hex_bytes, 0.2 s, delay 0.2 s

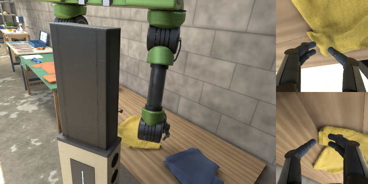R 213 778 1007, -1 98 19, -93 6 -35, 32, tips 0 -25 145, 12 24 146, -12 24 146. L -139 785 1151, 4 99 10, 36 8 -93, 31, tips 0 24 145, 12 -24 147, -12 -24 147. Base. Camera 850, 3 39 92, 100 -7 0

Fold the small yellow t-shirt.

6737477E282184575DBEE80080080080080080080080080091372F7B4803814731C07800800800800800800800800800800800800
